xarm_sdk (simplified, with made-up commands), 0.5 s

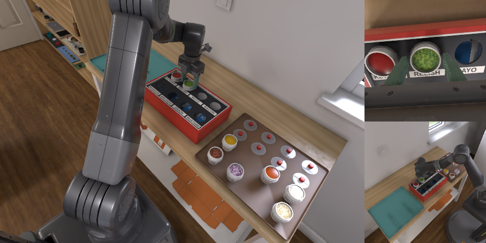R 607 249 103, 0 0 -100, 1 -100 0, 60. Base. Camera 58 -218 689, 48 42 -77, 72 -69 7
arm.set_servo_cartesian([606.6, 248.6, 102.6, 179.8, -0.2, 0.4])
arm.set_gripper_position(465)
base.move(0.0, 0.0, 0.0)

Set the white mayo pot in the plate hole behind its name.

arm.set_servo_cartesian([599.0, 188.2, 165.7, 180.2, 0.1, 0.4])
arm.set_gripper_position(527)
base.move(0.0, -0.1, 0.0)
